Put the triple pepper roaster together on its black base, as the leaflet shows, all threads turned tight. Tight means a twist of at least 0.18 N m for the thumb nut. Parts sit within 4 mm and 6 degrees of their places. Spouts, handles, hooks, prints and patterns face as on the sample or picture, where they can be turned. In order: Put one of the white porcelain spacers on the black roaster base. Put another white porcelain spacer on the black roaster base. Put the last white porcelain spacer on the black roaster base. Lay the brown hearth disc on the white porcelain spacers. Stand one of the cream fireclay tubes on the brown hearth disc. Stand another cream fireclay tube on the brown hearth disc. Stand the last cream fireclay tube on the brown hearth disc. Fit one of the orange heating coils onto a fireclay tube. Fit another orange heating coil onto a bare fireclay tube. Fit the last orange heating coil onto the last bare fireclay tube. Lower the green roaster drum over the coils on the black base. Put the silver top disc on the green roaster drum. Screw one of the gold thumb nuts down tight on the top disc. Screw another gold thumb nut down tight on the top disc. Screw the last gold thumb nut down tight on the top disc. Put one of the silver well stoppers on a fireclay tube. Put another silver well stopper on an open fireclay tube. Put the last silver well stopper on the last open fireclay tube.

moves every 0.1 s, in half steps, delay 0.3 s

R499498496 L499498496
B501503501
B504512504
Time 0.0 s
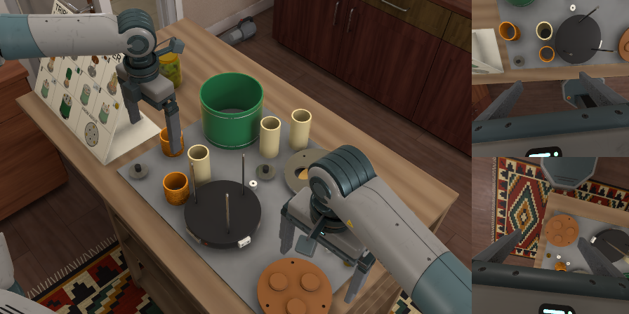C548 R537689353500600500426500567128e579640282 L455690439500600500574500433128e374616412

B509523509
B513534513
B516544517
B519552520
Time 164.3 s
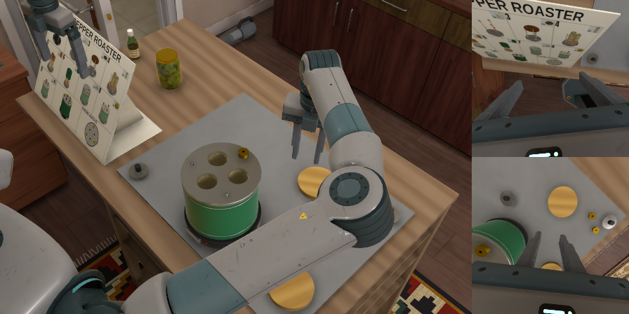C548 R546714442499600500597501476042e547645357 L389690501500600500585500447128e314616460

R622592497500424498500
R607602498502436498500
R583612498502454498500
R558608497502470498500e500560531
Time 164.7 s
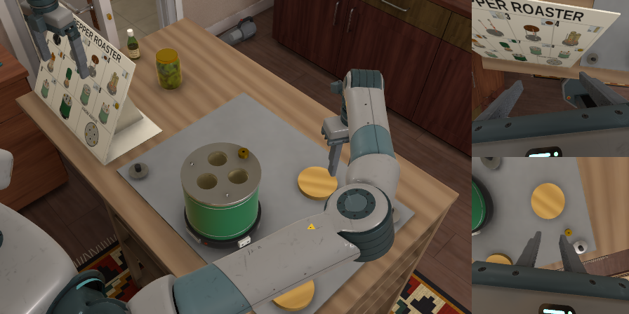C548 R569726441499600500595501530042e550657357 L389690501500600500585500447128e314616460

R530586498502484498500e499544525
R512556500502492498500e499532515
R502528500e500522510
Re498508511
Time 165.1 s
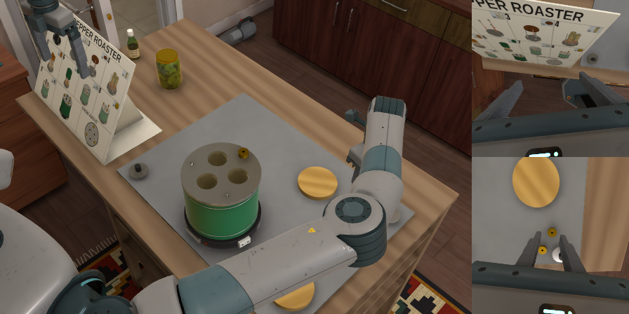C548 R582743441499600500585501553042e551669362 L389690501500600500585500447128e314616460

hold
hold
hold
hold
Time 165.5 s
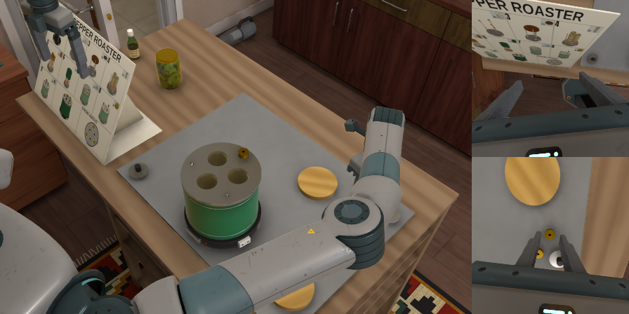C548 R584751441500600500583500556042e551672362 L389690501500600500585500447128e314616460

hold
hold
R498496498
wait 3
R498506498
R497516496
R497528496
R499534496
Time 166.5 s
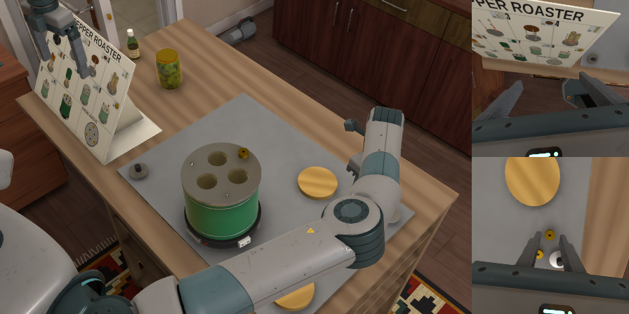C548 R584750441500600500583500556042e551672362 L389690501500600500585500447128e314616460

R499532496
R498526498
R498514498
hold
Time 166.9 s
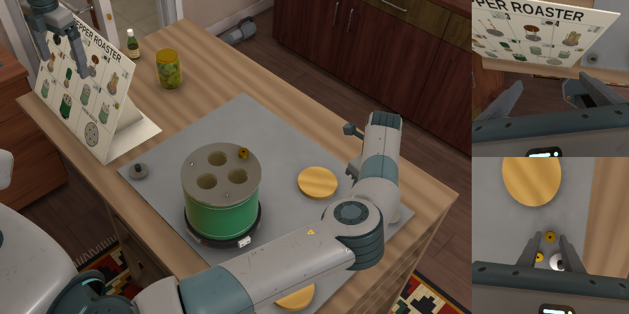C548 R584754441500600500583500556042e552674363 L389690501500600500585500447128e314616460

hold
hold
R500498498500500500471
hold
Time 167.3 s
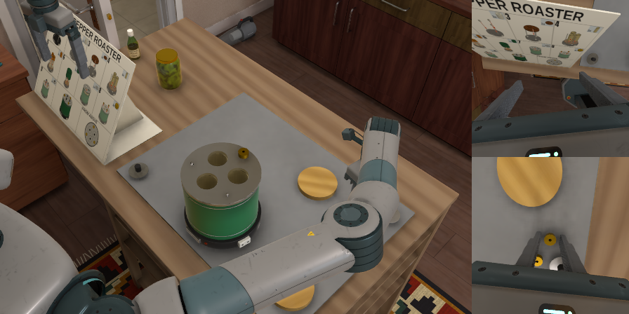C548 R584758441500600500583500556042e552676363 L389690501500600500585500447128e314616460

hold
hold
R497494496
R497484496
R497466496
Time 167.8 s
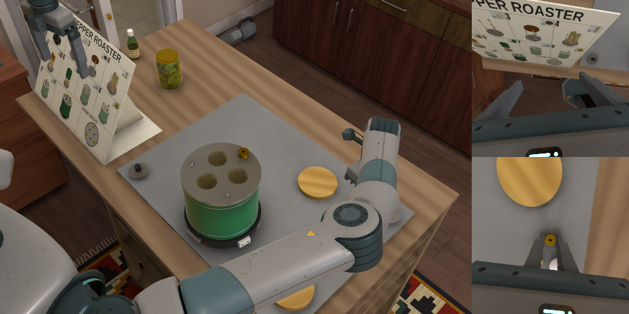C548 R584758441500600500583500556024e552676363 L389690501500600500585500447128e314616460

R493432497500498500500
R487400496500492500500
R474376493500482500500
R459366486500470500500
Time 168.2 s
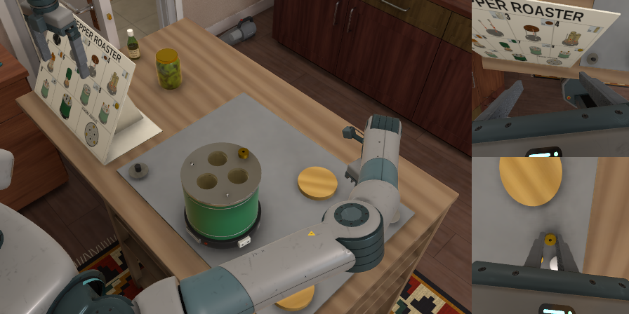C548 R584756441500600500583500556024e552675362 L389690501500600500585500447128e314616460

R439368479498454500500
R423376472498436500500
R408394469498418502500
R402414466498406502500e501458461
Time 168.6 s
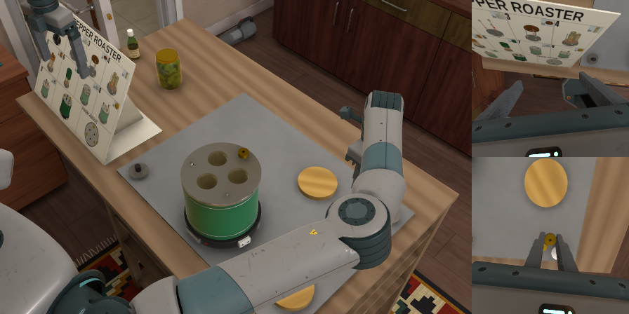C548 R580738440500600500578499563024e552665359 L389690501500600500585500447128e314616460

R400434466498400502500e501468465
R402448466498398502500e501476471
R406460467498398502500e502486477
R408470469498396502500e502494481
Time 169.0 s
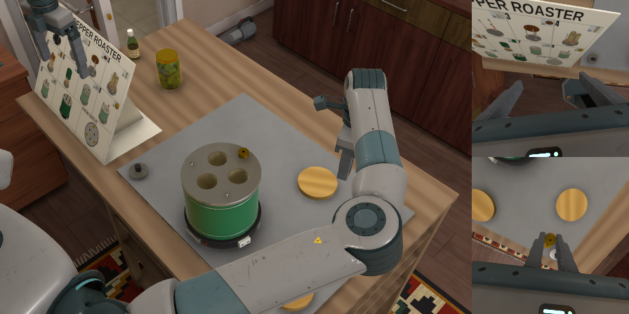C548 R564717435501600500536500593024e552656351 L389690501500600500585500447128e314616460

R411476470498396502500e502496487
R411482470498396502500e502498489
R411484470498398500500e501498494
R413486470500398500500e501500496
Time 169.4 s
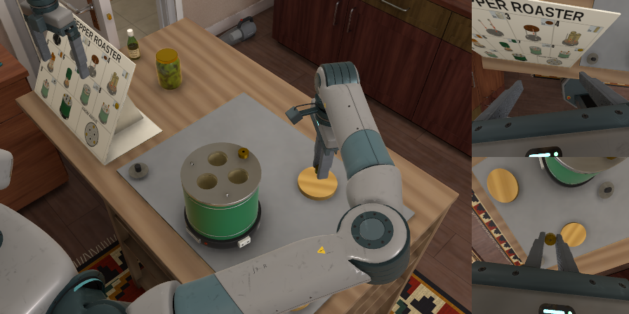C548 R548711429501600500476500597024e553652345 L389690501500600500585500447128e314616460

R413486470500398502500
R411486470498398502500
R408486469498398502500e498498509
R406484467498398500500e494494513
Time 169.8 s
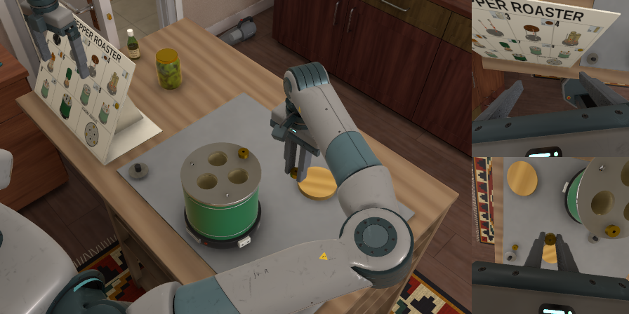C548 R533708424501600500424501565024e553651343 L389690501500600500585500447128e314616460

R402484466500398500500e493492516
R397486465498398500500e492494524
R398490467498406502500e493496528
R404496468498418502500e492498532
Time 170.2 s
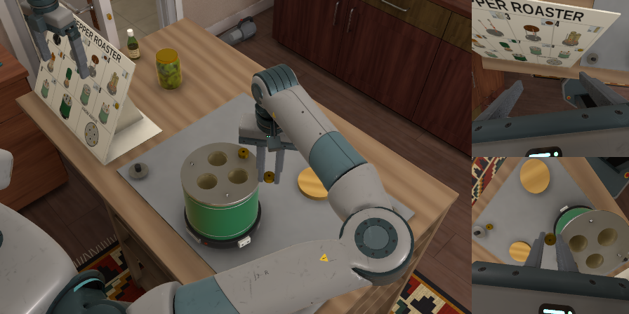C548 R517706419501600500400501510024e553651343 L389690501500600500585500447128e314616460

R426504474498440502500e495502525
R450510481500462502500e496504519
R473510489500480502500
hold
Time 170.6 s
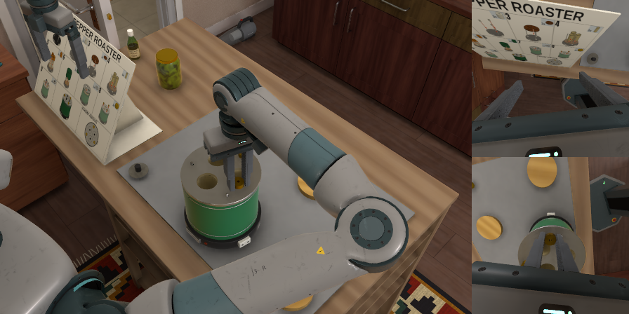C548 R500705414501600500410501457024e551650347 L389690501500600500585500447128e314616460

hold
hold
hold
hold
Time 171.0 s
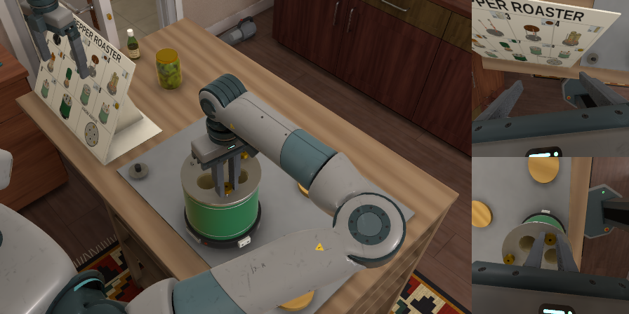C548 R496706412500600500416500445024e551650349 L389690501500600500585500447128e314616460

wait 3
R501502496
R501506496500500498500
R501510496
R499514496
R499514496
R499514496500504500500
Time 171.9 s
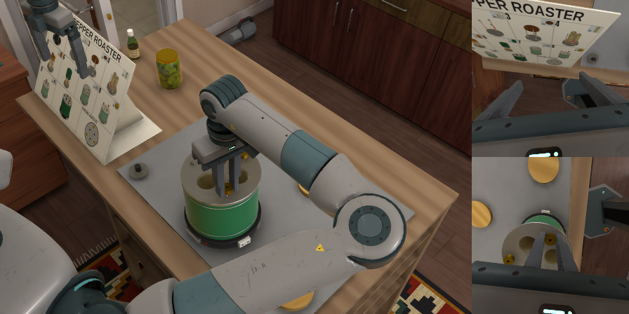C548 R496707412500600500416500446024e551651349 L389690501500600500585500447128e314616460

R500508498500528500500
R500504498500556500500
R500502498500592500500e495480495
R500502498502620500500
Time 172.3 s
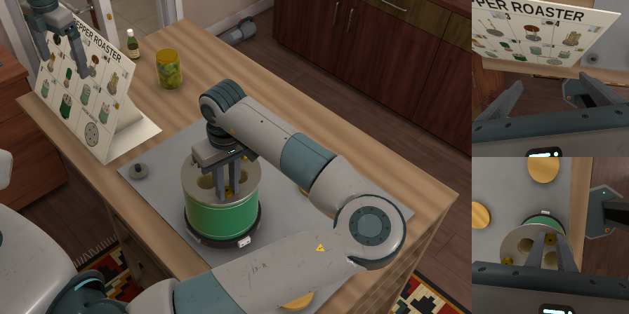C548 R496709412500600500416500446024e552652349 L389690501500600500585500447128e314616460

R500502498500636500500e490468492
R498502498500642500500
R498502498500644498500e489466494
R498502498500648498500
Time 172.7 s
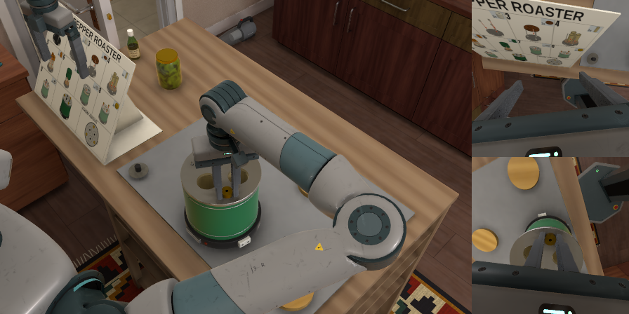C548 R496710412500600500401500489024e551649348 L389690501500600500585500447128e314616460

R498502498500650498500e487464494
R498502500500650498500
R498502500500650498500e483460495
R498502500500652498500
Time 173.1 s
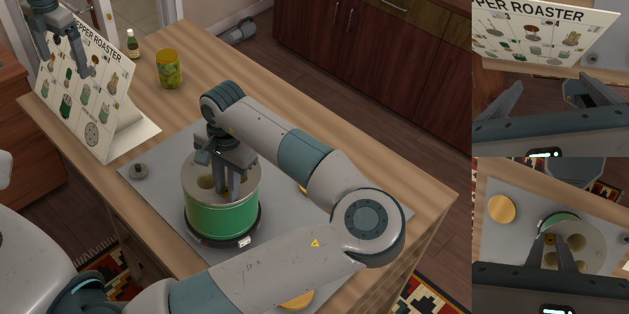C548 R496710412500600500426500568024e549644346 L389690501500600500585500447128e314616460

R500502500500652498500e481458496
R500502500500650498500
R500502500500650498500e477456496
R500502502500650498500
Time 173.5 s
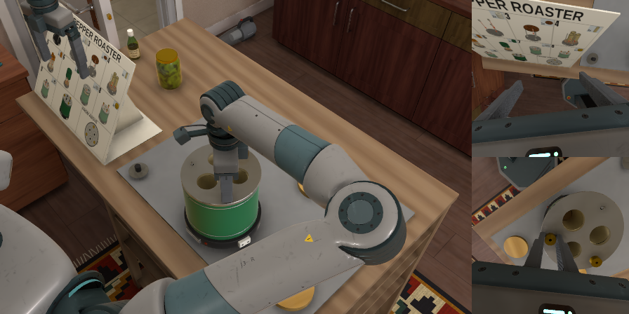C548 R496710412500600500495500600024e547637345 L389690501500600500585500447128e314617460

R500502502500652498500e473454497
R502502502500650500500
R502502500500650500500e467450498
R502502500500650498500
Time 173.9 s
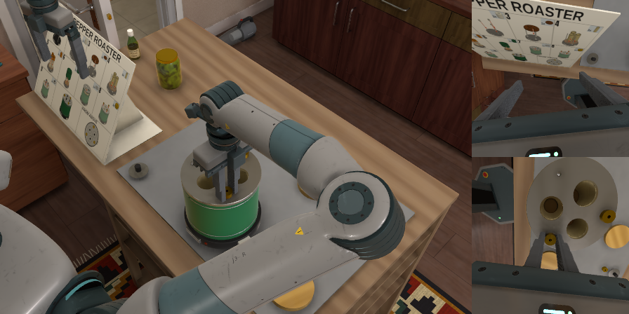C548 R496710412500600500575500566024e543630343 L389690501500600500585500447128e315616460

R502502500500652498500
R502502500500652500500e459448500
R502502500500650500500
R502502500500650498500
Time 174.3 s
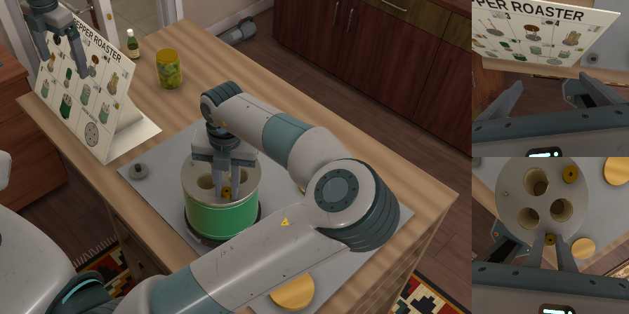C548 R496710412500600500596500472024e538622342 L389690501500600500585500447128e315616460

R502502498500650498500e443442503
R502502498500650500500
R502502498500632498500e460462506
R502502498500608498500e493492505
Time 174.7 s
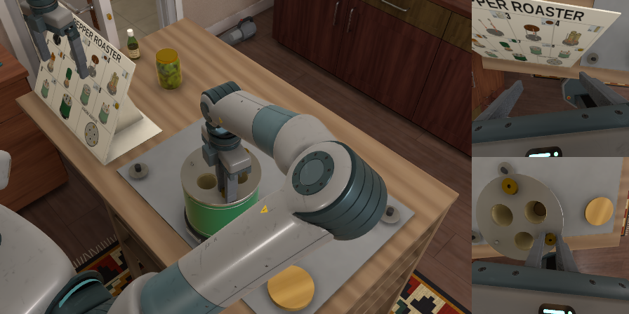C548 R496710412500600500538500408024e531613341 L389690501500600500585500447128e315616460

R502502498500572500500e511510504
hold
hold
hold
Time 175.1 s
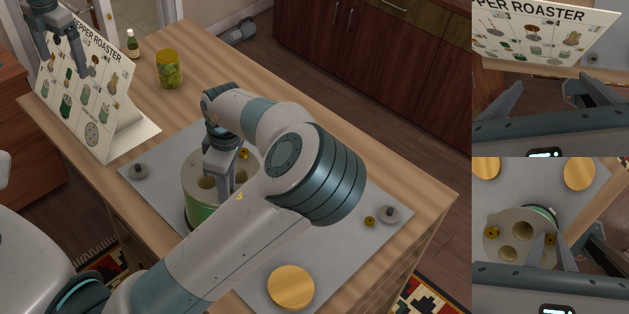C548 R496710412500600500460500408024e525606341 L389690501500600500585500447128e315616460

hold
R502502498500500498515
hold
hold
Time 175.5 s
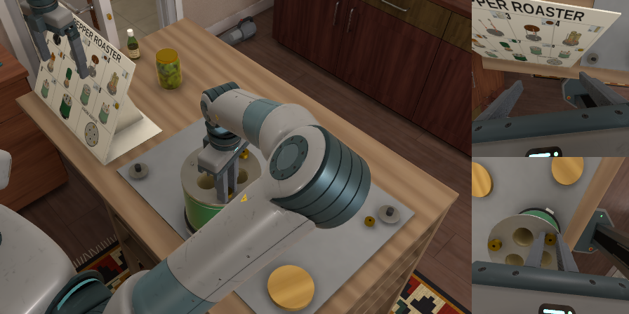C548 R496710412500600500446500416024e526607340 L389690501500600500585500447128e314616460

hold
R500498498500498500500
R498498498500478502500e533534502
R498498498500452502500e564568504
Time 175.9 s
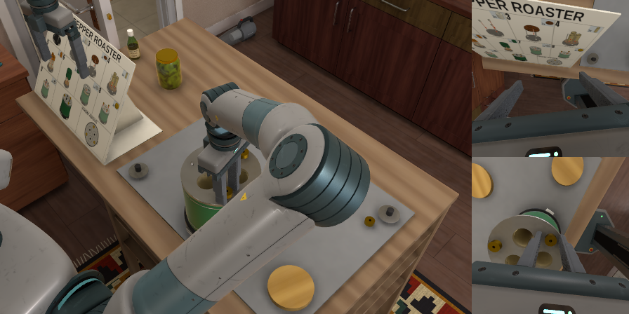C548 R496710412501600500446500416039e525607341 L389690501500600500585500447128e314616460

R502500498500418502500
R504498497500390500500
R502498498500370500500
R498496498500362500500
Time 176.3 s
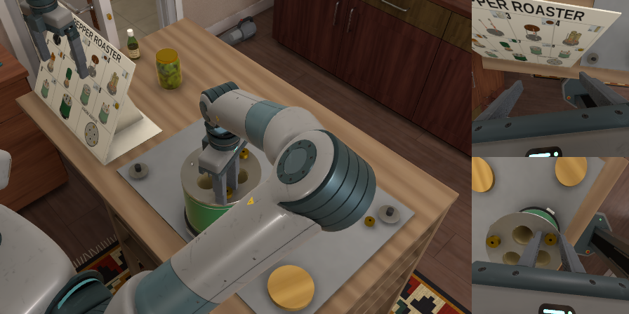C548 R496710412500600500452500412039e530611341 L389690501500600500585500447128e314616460

R496498499500360500500
R498498498500360500500e531548510
R500498498500360500500
R500498498500360502500e524542508
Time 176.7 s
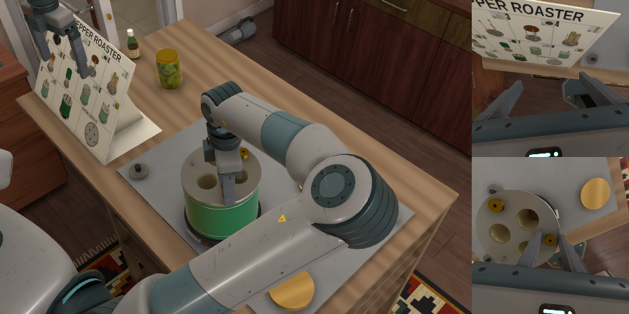C548 R496710412500600500515500401039e539622342 L389690501500600500585500447128e314616460

R500500498500360502500
R500500498500360500500
R500500498500360500500e518540511
R500498498500360500500
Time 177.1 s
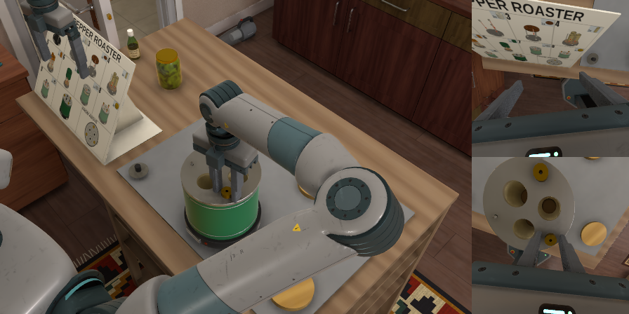C548 R496710412500600500589500454039e543630343 L389690501500600500585500447128e314616460

R500498498500360500500e514536511
R499498496500360500500
R499500496500360500500e512534512
R499500496500360500500
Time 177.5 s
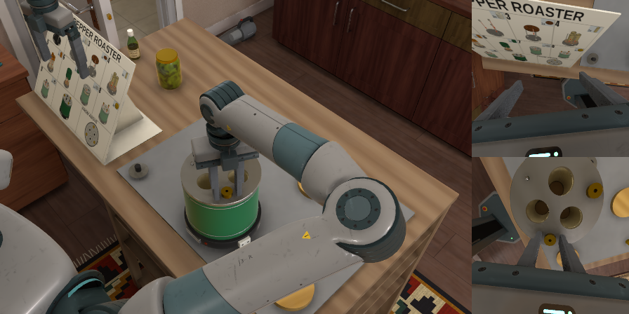C548 R496710413500600500594500535039e547637345 L389690501500600500585500447128e314617460

R500500498500362500500
R500498498498366500500e509528513
R500498498498368500500e504516509
R498498498500366500500
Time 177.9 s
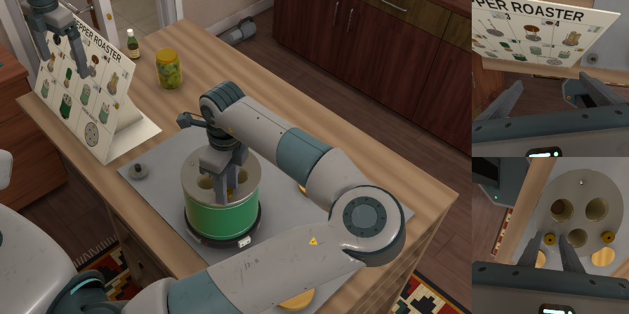C548 R496710412500600500537500593039e549643346 L389690501500600500585500447128e314616460

R498500498500362500500e506524511
R500500498500360500500
R500498498500360500500e507530513
R500498498500360500500
